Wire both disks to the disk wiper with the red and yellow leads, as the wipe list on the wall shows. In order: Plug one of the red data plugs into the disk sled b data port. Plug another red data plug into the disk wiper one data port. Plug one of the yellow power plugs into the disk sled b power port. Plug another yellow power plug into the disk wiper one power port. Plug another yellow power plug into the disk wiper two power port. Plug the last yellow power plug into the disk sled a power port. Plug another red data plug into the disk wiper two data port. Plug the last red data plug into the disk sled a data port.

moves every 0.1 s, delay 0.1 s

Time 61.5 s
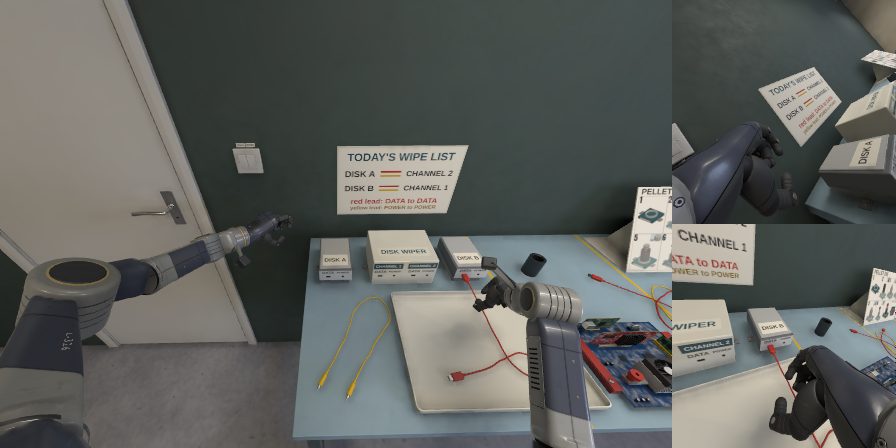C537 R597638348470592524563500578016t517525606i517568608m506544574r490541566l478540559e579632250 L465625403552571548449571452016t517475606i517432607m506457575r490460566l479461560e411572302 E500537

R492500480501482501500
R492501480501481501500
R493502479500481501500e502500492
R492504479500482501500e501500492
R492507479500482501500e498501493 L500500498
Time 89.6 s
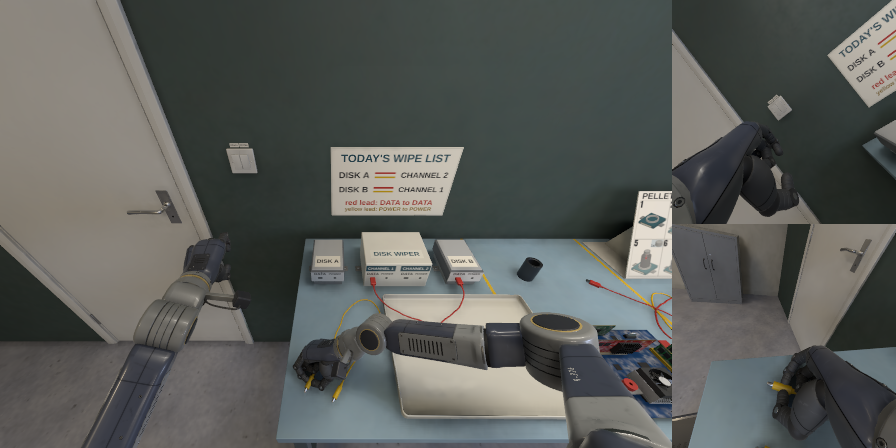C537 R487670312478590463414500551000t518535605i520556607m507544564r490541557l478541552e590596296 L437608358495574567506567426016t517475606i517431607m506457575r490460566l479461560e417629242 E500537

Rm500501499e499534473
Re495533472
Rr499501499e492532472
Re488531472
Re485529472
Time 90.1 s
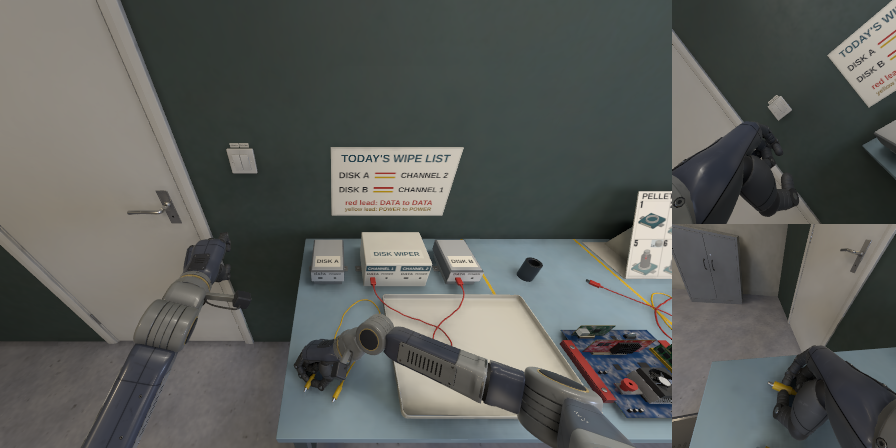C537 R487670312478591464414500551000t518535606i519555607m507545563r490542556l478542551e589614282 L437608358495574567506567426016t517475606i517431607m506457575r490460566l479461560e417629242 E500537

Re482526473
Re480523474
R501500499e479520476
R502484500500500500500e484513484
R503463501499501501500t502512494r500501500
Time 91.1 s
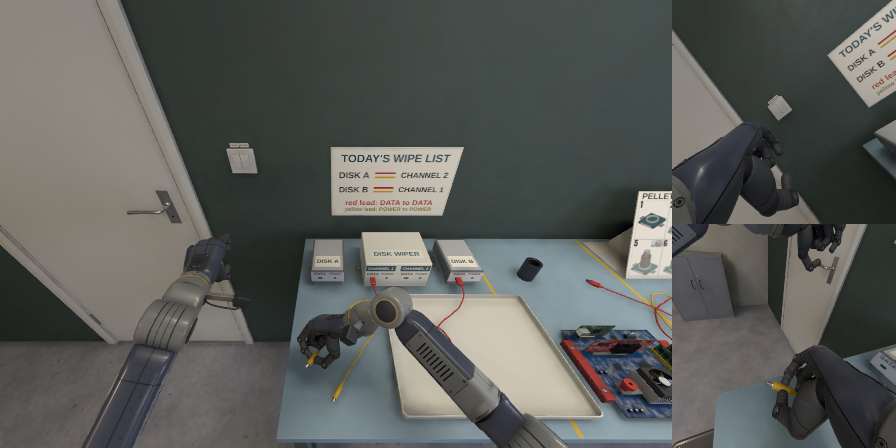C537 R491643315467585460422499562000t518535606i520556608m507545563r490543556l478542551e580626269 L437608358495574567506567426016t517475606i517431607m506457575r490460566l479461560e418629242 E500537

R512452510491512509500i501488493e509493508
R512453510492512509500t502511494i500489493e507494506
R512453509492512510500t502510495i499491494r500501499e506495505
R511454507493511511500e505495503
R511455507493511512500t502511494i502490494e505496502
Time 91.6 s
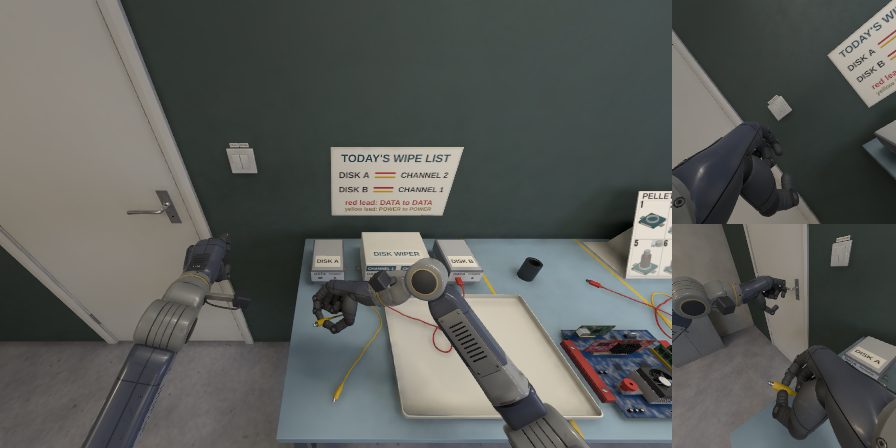C537 R496616321443571458438498579000t518535606i519555608m507545563r490543556l478542551e584623272 L437608358495574567506567426016t517475606i517431607m506457575r490460566l479461560e417629242 E500537

R511456506493511512500t501508496i501493496
R511458506494511512500t501506497i501495497
R510458505494511513500
R509459505494511513500
R509459504495511513500
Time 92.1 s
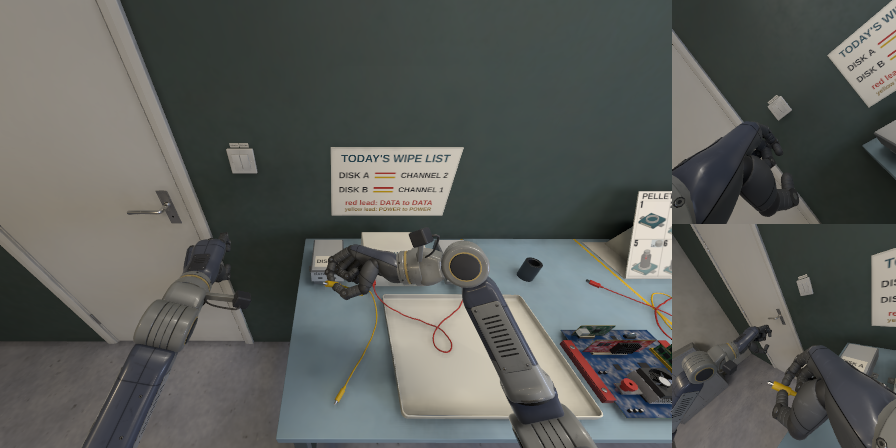C537 R501591325421550465458496590000t519535606i519556608m507545563r490543556l478542551e586622273 L437608358495574567506567426016t517475606i517431607m506457575r490460566l479461560e418629242 E500537

R509459504495511513500e504496503
R510458504495511513500e505495505
R510457504495511513500e503494507
R508456504496510513500e503493510
R508454504497511514500e503490512
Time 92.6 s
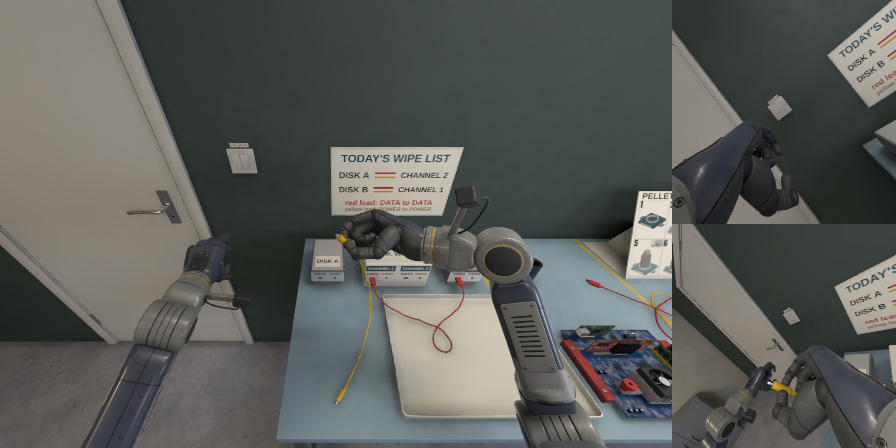C537 R505567329405525480479497598000t519535606i519556608m507545563r490543556l478542551e588619275 L437608358495574567506567426016t517475606i517431607m506457575r490460566l479461560e417629242 E500537

R508453504497511514500
R508452504497511513500
R507452504498510512500
R507452504499510512500
R506452503500510512500
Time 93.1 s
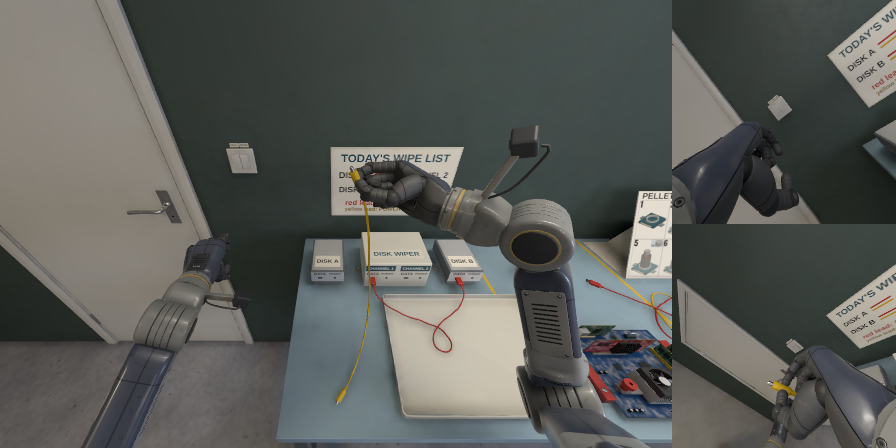C537 R510540333400501499499499600000t519535606i519556608m507545563r490543556l478542551e590611284 L437608358495574567506567426016t517475606i517431607m506457575r490460566l479461560e417629242 E500537

R505451503501509511500e501472523
R505450502500508509500
R504450502500507508500
R503450501500506507500
R502450500500504504500t501505498e497456521
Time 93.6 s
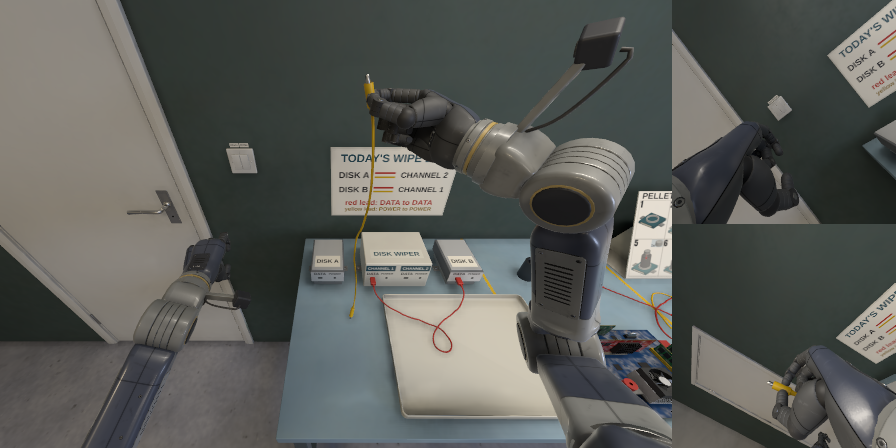C537 R512512335402484515515500599000t519535606i519556608m507545563r490543556l478542551e589594298 L437608358495574567506567426016t517475606i517431607m506457575r490460566l479461560e417629242 E500537

R501450499e499452517
R500451498t501506497i501494496e499453513
R501466498t501508497i501493496e499468507
R501487498500500501500t501509496i502491495
Rt501510495i502490494
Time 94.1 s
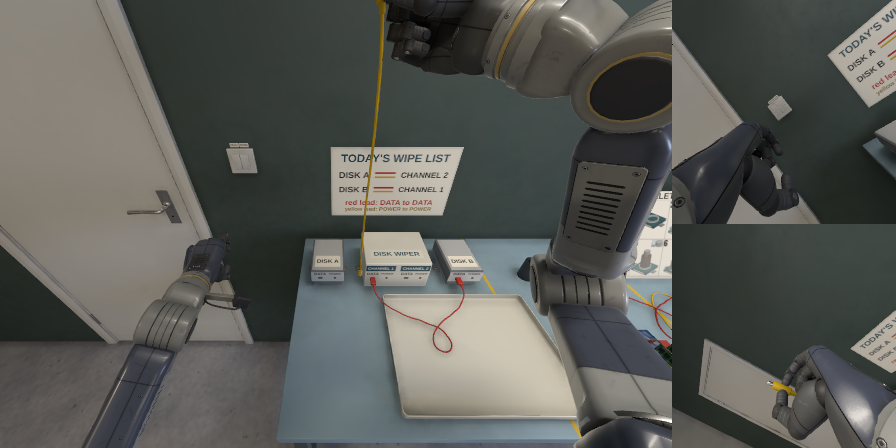C537 R513489335403482517517500599000t519535606i519555608m507545563r490544556l478542551e589570306 L437608358495574567506567426016t517475606i517431607m506457575r490460566l479461560e418629242 E500537

Rt501512494i502489493
Rt502513493i503488492
hold
Ri500487492
R500500498i503488493
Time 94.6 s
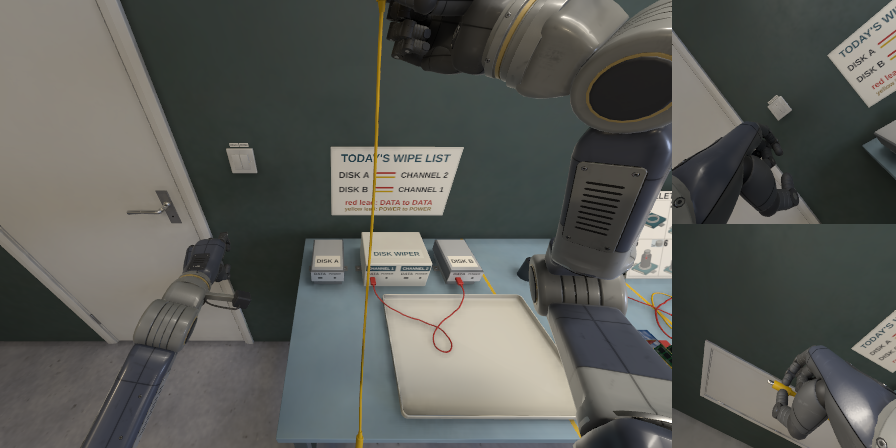C537 R513489335403481517517500599000t519535606i519555608m507545563r490544556l478542551e588570306 L437608358495574567506567426016t517475606i517431607m506457575r490460566l479461560e417629242 E500537

R500500498
hold
hold
hold
hold
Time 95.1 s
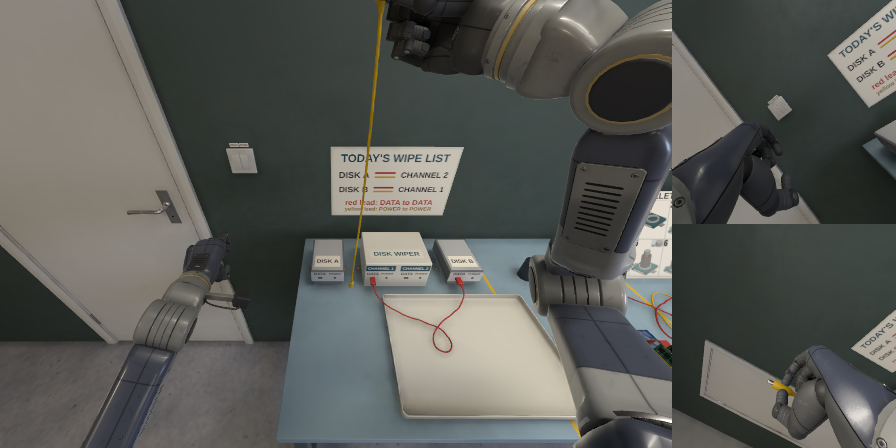C537 R513489335403481517517500599000t519535606i519555608m507545563r490544556l478542551e588570306 L437608358495574567506567426016t517475606i517431607m506457575r490460566l479461560e417629242 E500537

hold
hold
hold
hold
hold
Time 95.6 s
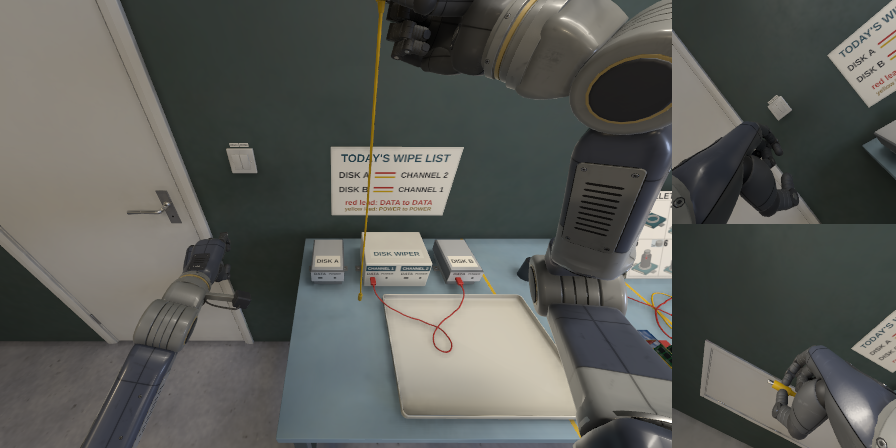C537 R513489335403481517517500599000t519535606i519555608m507545563r490544556l478542551e588570306 L437608358495574567506567426016t517475606i517431607m506457575r490460566l479461560e417629242 E500537

hold
hold
hold
hold
hold
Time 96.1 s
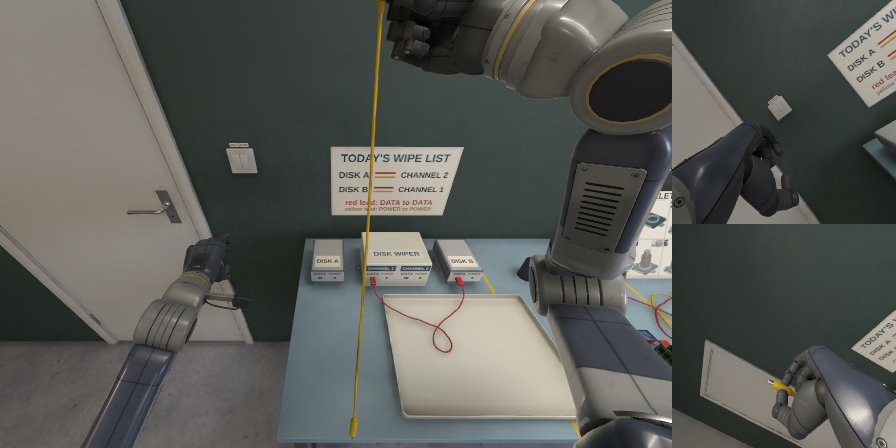C537 R513489335403481517517500599000t519535606i519555608m507545563r490543556l478542551e588570306 L437608358495574567506567426016t517475606i517431607m506457575r490460566l479461560e417629242 E500537

hold
hold
hold
hold
hold
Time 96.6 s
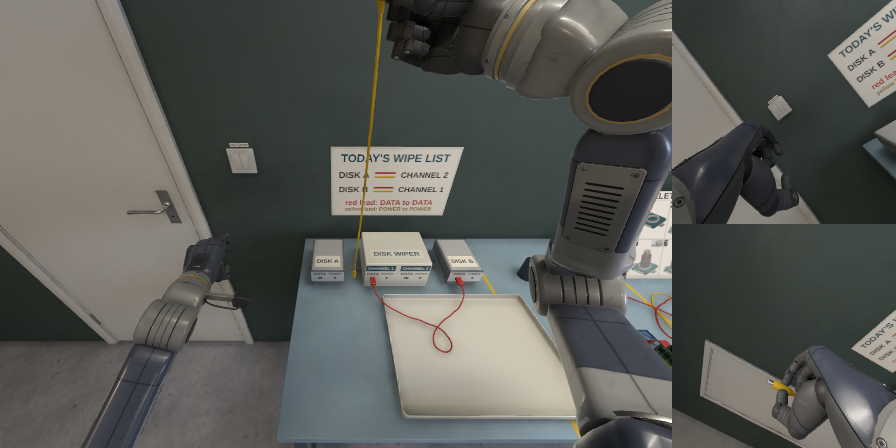C537 R513489335403481517517500599000t519535606i519555608m507545563r490543556l478542551e588570306 L437608358495574567506567426016t517475606i517431607m506457575r490460566l479461560e417629242 E500537

hold
hold
hold
hold
Rt501512494i503488492
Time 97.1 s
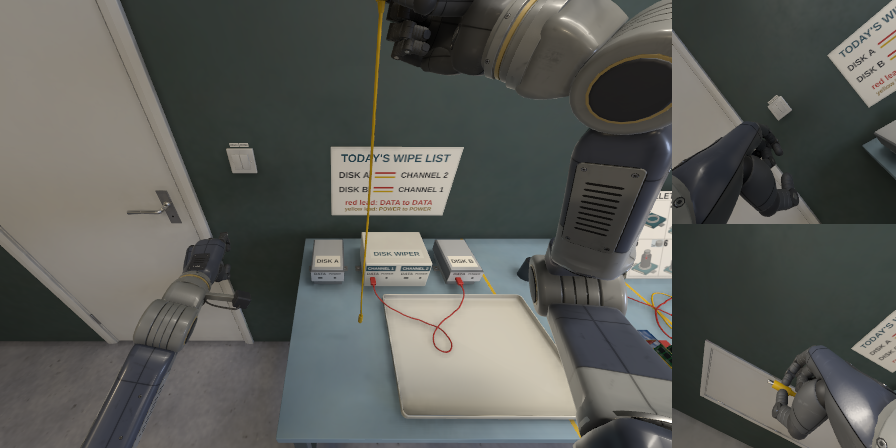C537 R513489335403481517517500599000t519535606i519555608m507545563r490543556l478542551e588570306 L437608358495574567506567426016t517475606i517431607m506457575r490460566l479461560e417629242 E500537

hold
hold
hold
hold
hold
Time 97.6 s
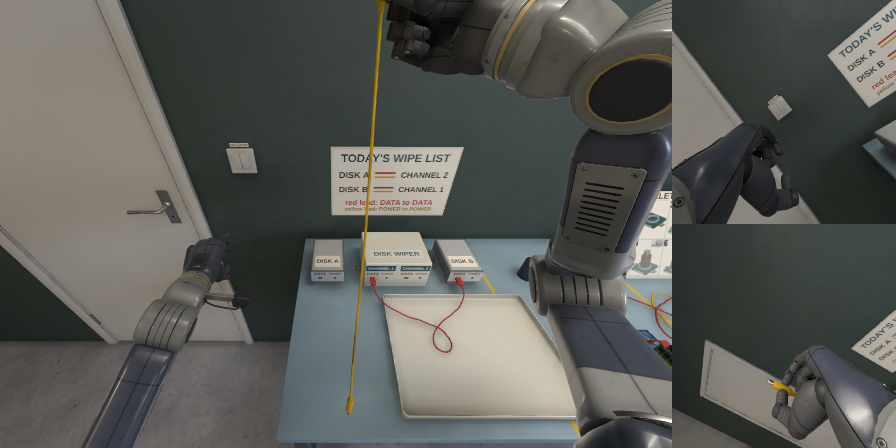C537 R513489335403481517517500599000t519535606i519555608m507545563r490543556l478542551e588570306 L437608358495574567506567426016t517475606i517431607m506457575r490460566l479461560e417629242 E500537

hold
hold
hold
hold
hold
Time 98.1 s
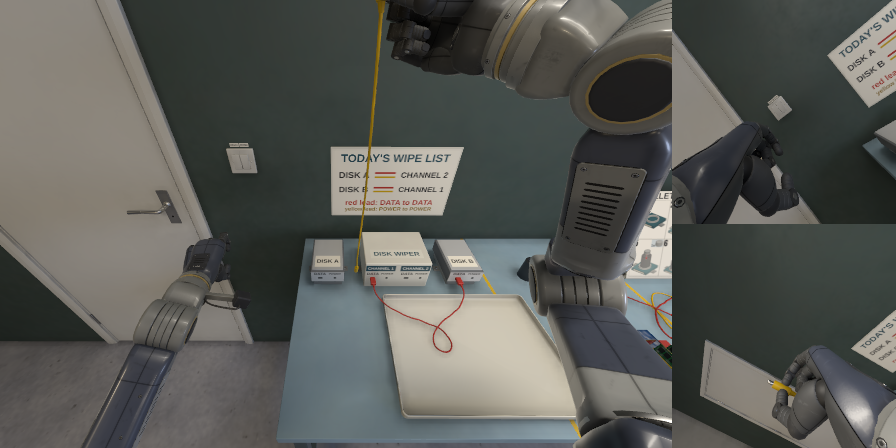C537 R513489335403481517517500599000t519535606i519555608m507545563r490544556l478542551e588570306 L437608358495574567506567426016t517475606i517431607m506457575r490460566l479461560e417629242 E500537

hold
hold
hold
hold
hold
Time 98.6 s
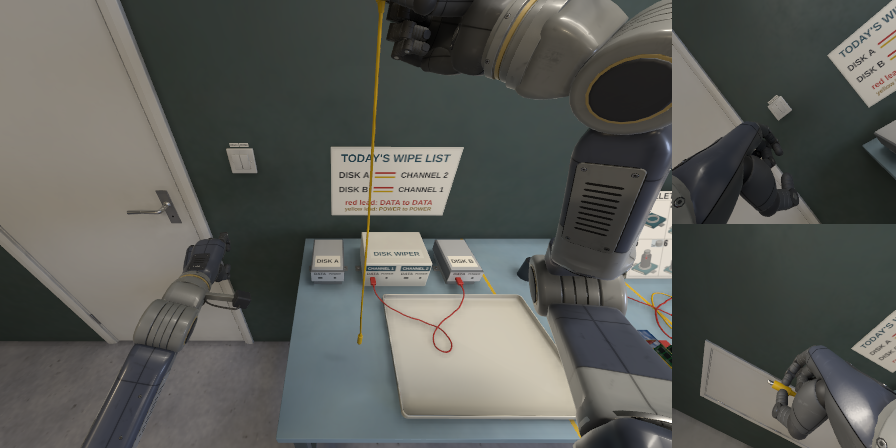C537 R513489335403481517517500599000t519535606i519555608m507545563r490543556l478542551e588570306 L437608358495574567506567426016t517475606i517431607m506457575r490460566l479461560e417629242 E500537

hold
hold
hold
hold
hold
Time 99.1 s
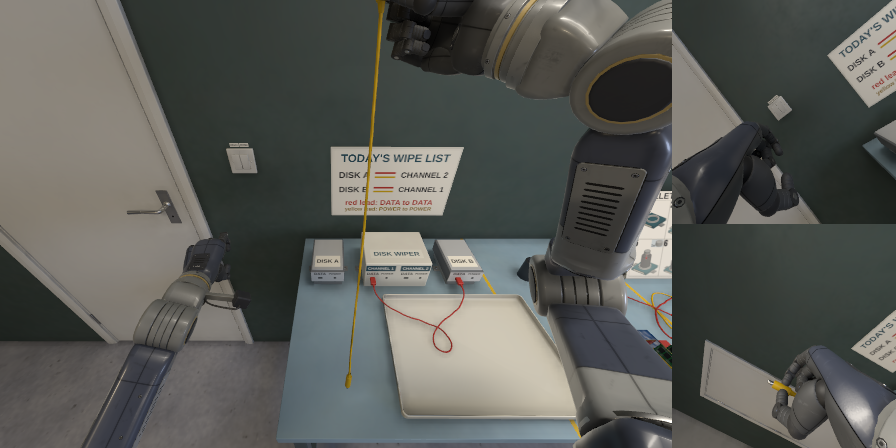C537 R513489335403481517517500599000t519535606i519555608m507545563r490543556l478542551e588570306 L437608358495574567506567426016t517475606i517431607m506457575r490460566l479461560e417629242 E500537

hold
hold
hold
hold
hold
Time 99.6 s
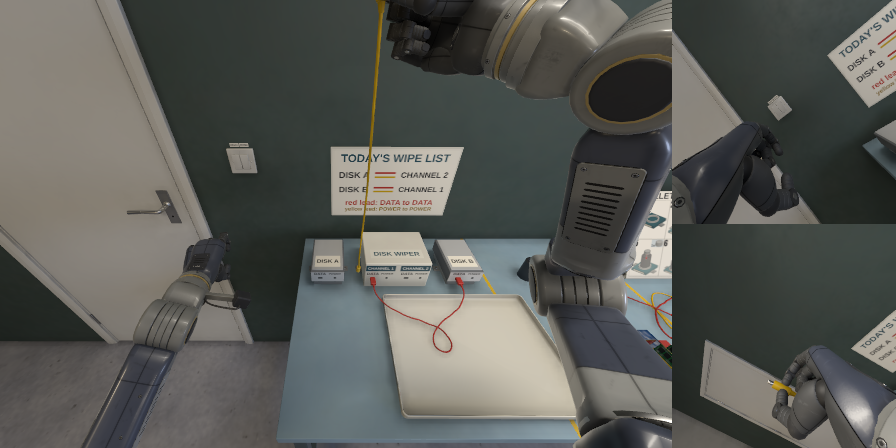C537 R513489335403481517517500599000t519535606i519555608m507545563r490543556l478542551e588570306 L437608358495574567506567426016t517475606i517431607m506457575r490460566l479461560e417629242 E500537

hold
hold
hold
hold
hold
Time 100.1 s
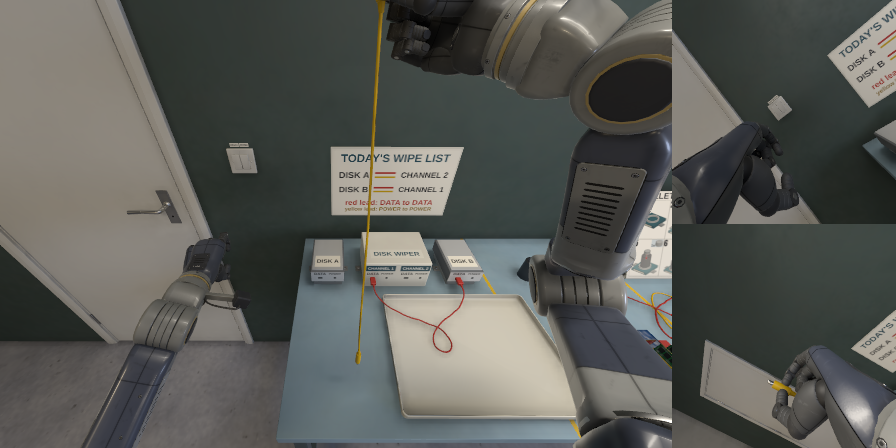C537 R513489335403481517517500599000t519535606i519555608m507545563r490544556l478542551e588570306 L437608358495574567506567426016t517475606i517431607m506457575r490460566l479461560e417629242 E500537

hold
hold
hold
hold
R502500497
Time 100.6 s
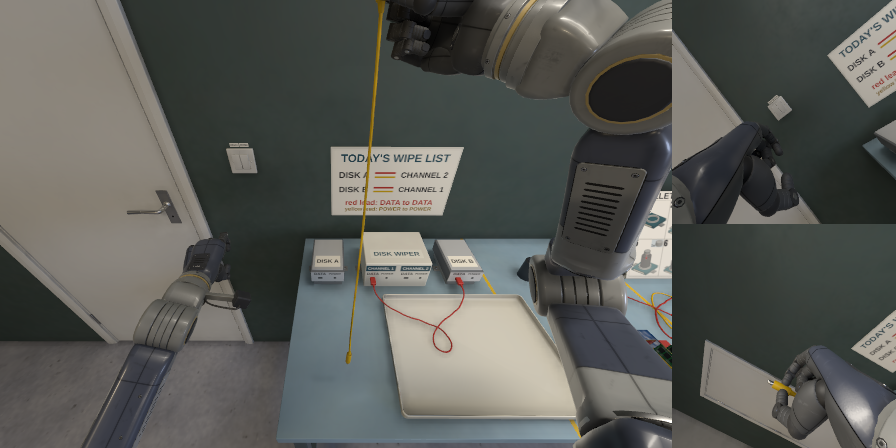C537 R513489335403481517517500599000t519535606i519555608m507545563r490544556l478542551e588570306 L437608358495574567506567426016t517475606i517431607m506457575r490460566l479461560e417629242 E500537

R513501493
R525502489
R531503487t500512494i503487491
R531503486t500508497i502490494
R530503486t500504499i502493496e517509488
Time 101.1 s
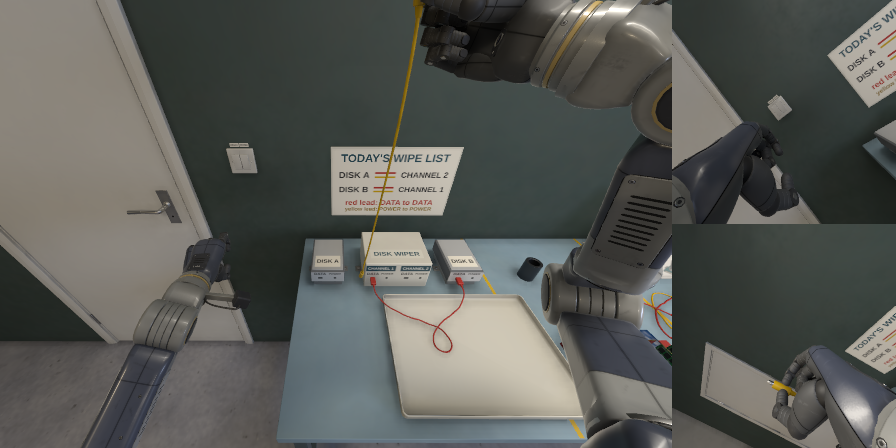C537 R525491330403481517517500598000t518535606i519555608m507545563r490543556l478542551e594574302 L437608358495574567506567426016t517475606i517431607m506457575r490460566l479461560e417629242 E500537

R529503487
R529503487t500505498
R528503487
R528503487
R529503487
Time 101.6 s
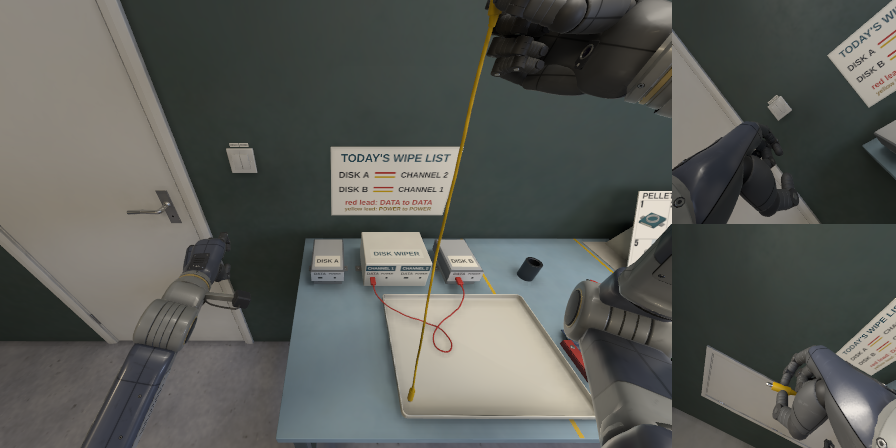C537 R539492324403481517517500598000t518534607i520555608m507545563r490544556l478542551e601578297 L437608358495574567506567426016t517475606i517431607m506457575r490460566l479461560e417629242 E500537

R530503487
R529503487
R529503487501501500500
R527506488
R517523492500500498500e503524486
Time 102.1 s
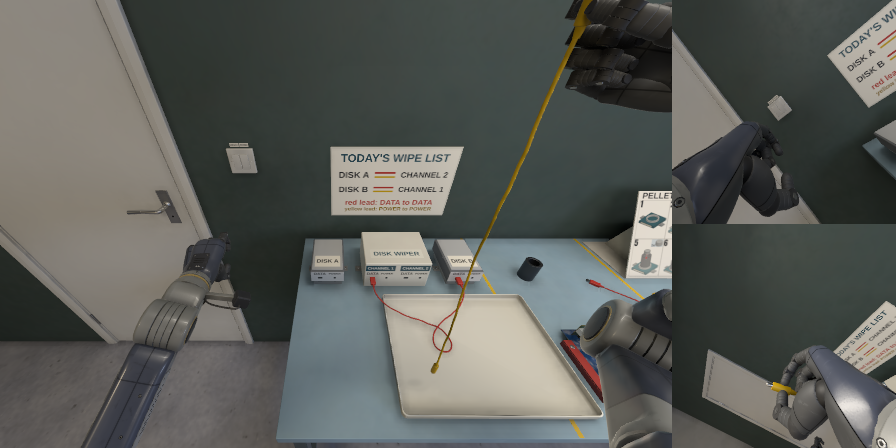C537 R556495318404481518518499598000t518534607i520555608m507545563r490544556l478542551e606582291 L437608358495574567506567426016t517475606i517431607m506457575r490460566l479461560e417629242 E500537

R507542496499500497500t502506497
R508549497499500495500
R516547496499499493500i500493495
R524543495499499492500t501508496i500492494
R529540494499500491500t502509496i501491494
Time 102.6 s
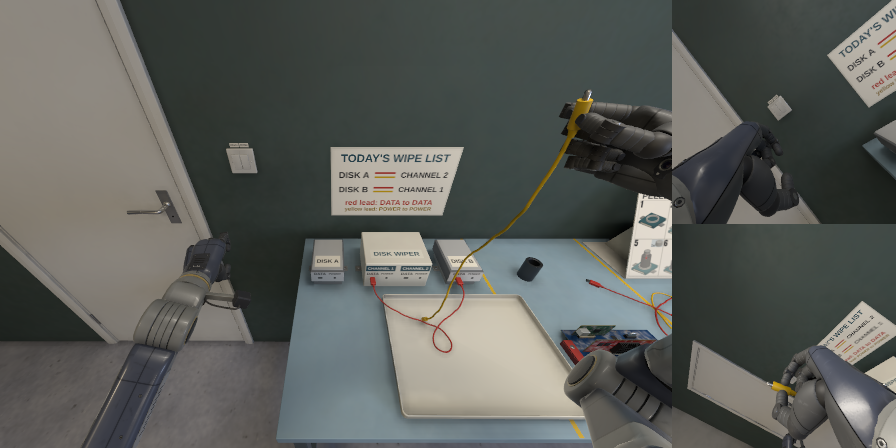C537 R564518316402489518518500598000t519534607i519555608m507545563r490544556l478542551e604601282 L437608358495574567506567426016t517475606i517431607m506457575r490460566l479461560e417629242 E500537

R531539494498501491500t502511495i502490494
R531539495497502491500t502512494i502489493
R530540498497504490500t501513493i500487491
R528540502496506489500t502513493i500487491e504513473
R525541506495508488500e503512472
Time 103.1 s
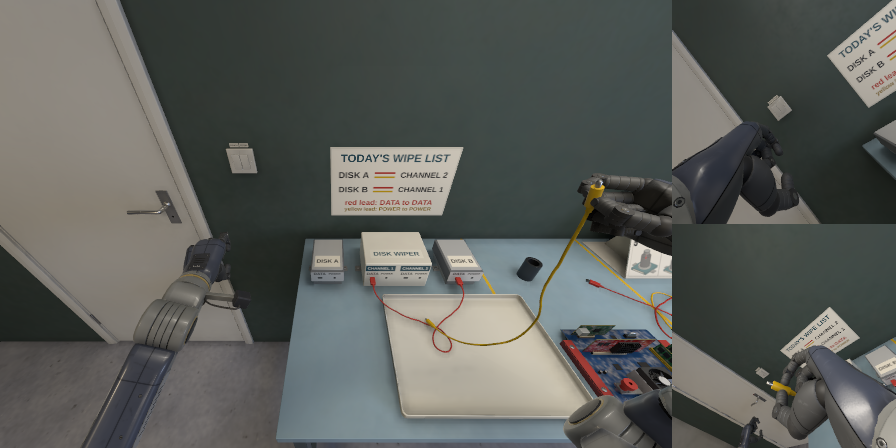C537 R581541315403507522523501597000t519535606i520555608m507545563r490544556l478542551e602612271 L437608358495574567506567426016t517475606i517431607m506457575r490460566l479461560e417629242 E500537

R523541509494511488500e500512474
R521541511494512488500t502511495i502489493e497512475
R521541511494513488500t501512494i502488492e493513480
R521541512494513488500
R520541512494513488500 L503500501500501500500
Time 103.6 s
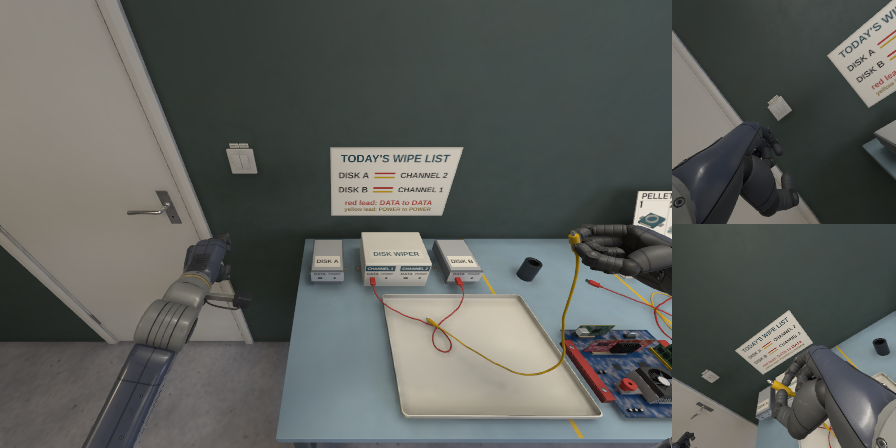C537 R596568322415533542545504589000t519535606i519555608m507545563r490544556l478542551e600620255 L437608358495574567506567426016t517475606i517431607m506457575r490460566l479461560e417629242 E500537

R519542512494513488500 L519500508500505500500
R519542512494514488500 L536500515501510500500
R519541513493514489500 L544501518501512500500
R518541514492513490500 L545501519501512500500e492490531
R514541514491514492500 L546500519501512499500e493488533
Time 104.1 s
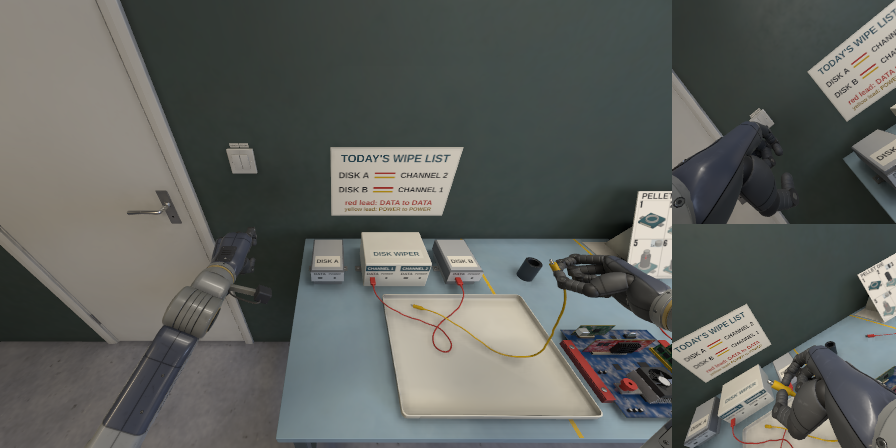C537 R608593331437555554567503574000t519535606i519555608m507545563r490544556l478542551e590628251 L456609367506574567493567427016t517475606i517431607m506457575r490460566l479461560e414626254 E500537

R510540515491514494500 L545500519501512499500
R506538515490514495500 L545501518501512500500
R504537515489515497500 L544503518501512500500
R503535515488515498500 L544504519501512499500
R502535516488514499500 L544505519501512499500
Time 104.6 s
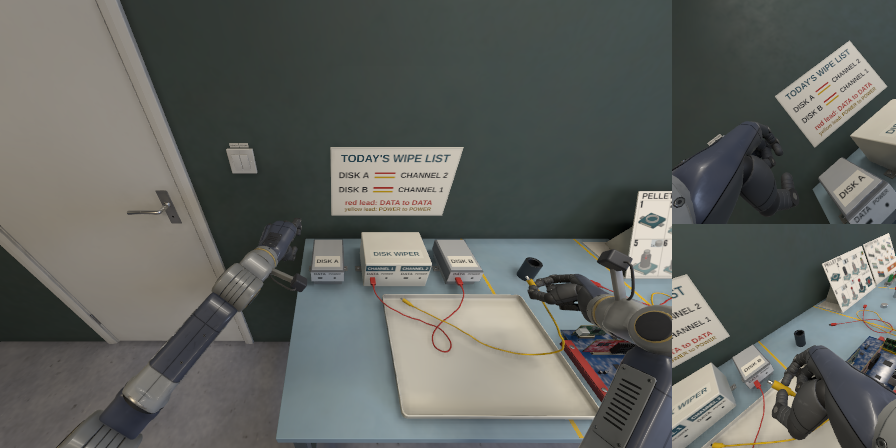C537 R612613339455569556583510555000t519535606i519555608m507545563r490544556l478542551e582631250 L480610377520573565478568430016t517475606i517431607m506457575r490460566l479461560e414620269 E500537

R501535516488514500500 L544507519501512499500e507483533
R501535516488514499500 L544508519501512499500e509481533
R501535516488514499500 L544510518501512500500e513481531
R501535516489514500500t501511495i502489493 L543512518501512500500e517479531
R502537519489515500500t501507497i501492495 L543513519501512499500e519476531
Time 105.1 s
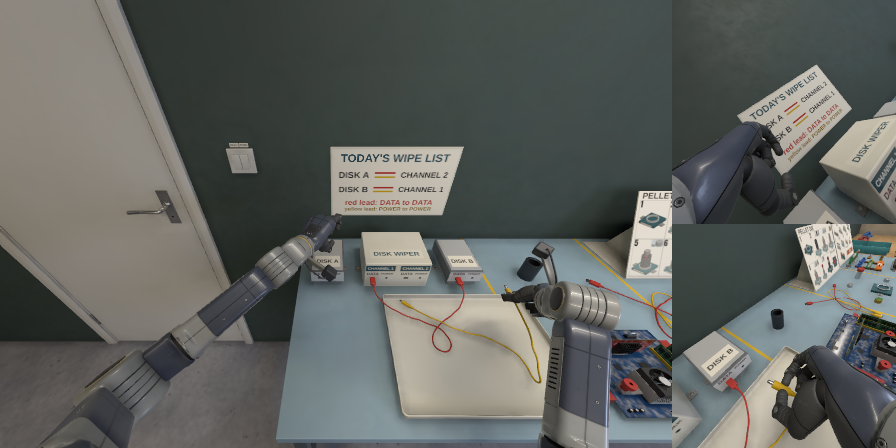C537 R613633348469582549594519528000t519535606i519555608m507545563r490544556l478542551e580631253 L506614387535573559463569438016t517475606i517431607m506457575r490460566l479461560e420611287 E500537

R501539523489514500500t501508496i502491494 L543514519501512499500
R501539528492512501500t501510496i502490494 L543515519501512499500
R500536530496510502500t501511495i502489493 L541514518501511499500
R500528525498507503500t501513494i502488492 L538513517501510499500
R500519519500505502500 L535512516501510500500
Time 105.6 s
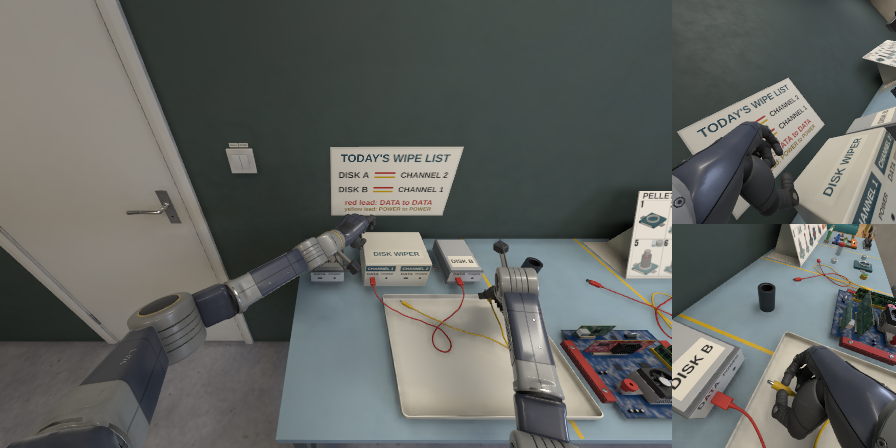C537 R614655362477588542597524503000t519535606i520555608m507545563r490544556l478542551e582627264 L531623398548571551451570448016t517475606i517431607m506457575r490460566l479461560e434595304 E500537

R499511512501503501500 L524505511501507500500
R499504504t501510495i502489493 L509499504
Rt501506497i502493495
R498498498500500500500t501505498i501494496
L498500498500500500500
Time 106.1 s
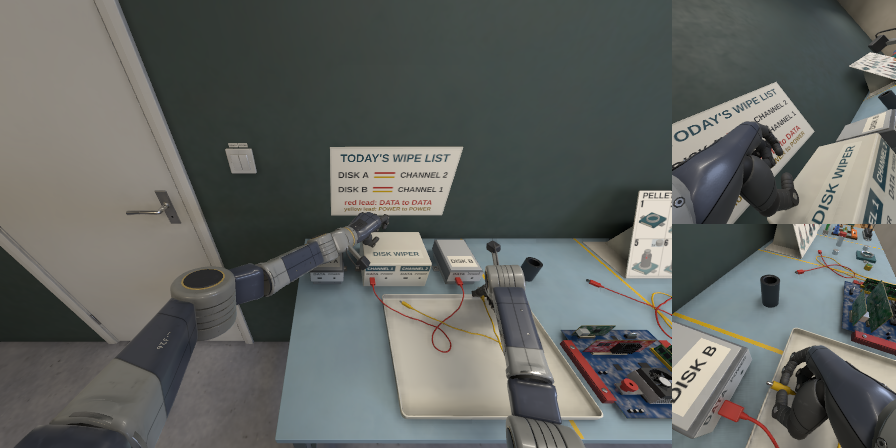C537 R614659367477588543597525500000t519535607i521555608m507545563r490544556l478542551e582625269 L539625402553571547447571453016t517475606i517431607m506457575r490460566l479461560e450585310 E500537

hold
Ri500494496
R499498500
hold
hold
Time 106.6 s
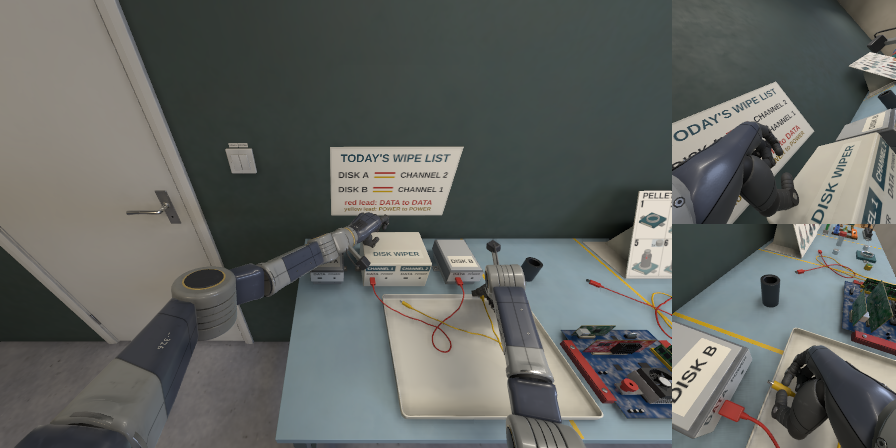C537 R614659367477588543597525500000t519535607i519555608m507545563r490544556l478542551e582625269 L539625402553571547447571453016t517475606i517431607m506457575r490460566l479461560e450585310 E500537

hold
hold
R501499507495496500500t500507497i501493496
R502499515491492500500t501508496i502492495
R501498520492493500500t501509496i502491495 L499499499
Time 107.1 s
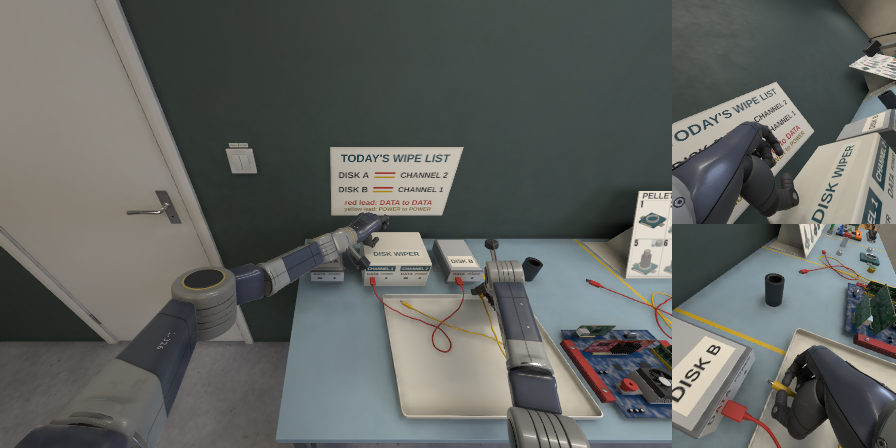C537 R615659370475590537597526502000t519535607i519555608m507545563r490544556l478542551e583623272 L539625402553571547447571453016t517475606i517431607m506457575r490460566l479461560e450585310 E500537

R499499520495495500500t501508496i502492495
R499499512t500509496i501491494
Rt501508496
R499498498i501492495
hold
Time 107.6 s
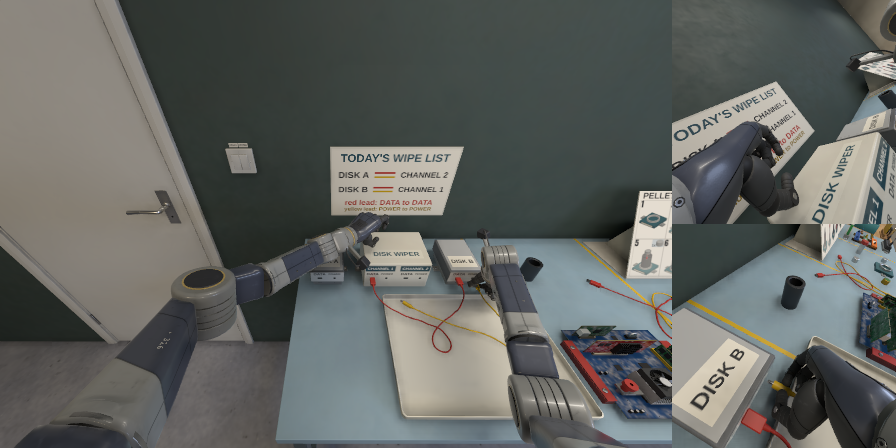C537 R615660376473592530596526507000t519535606i519555608m507545563r490544556l478542551e586616281 L539625402553571547447571453016t517475606i517431607m506457575r490460566l479461560e450585310 E500537

Rt500508497
hold
hold
R498498499
hold
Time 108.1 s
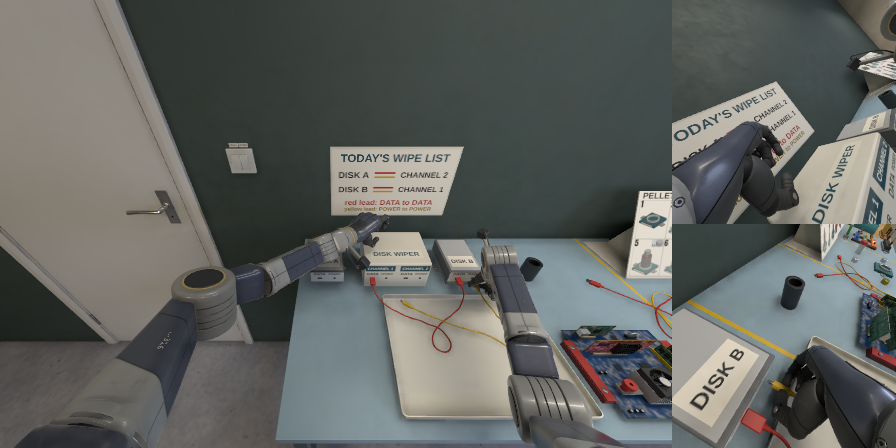C537 R615660376473592530596526507000t519535607i519555608m507545563r490544556l478542551e586616281 L539625402553571547447571453016t517475606i517431607m506457575r490460566l479461560e450585310 E500537

hold
hold
R499499500500501500500
R499500502500502500500
R499499502
R499498501
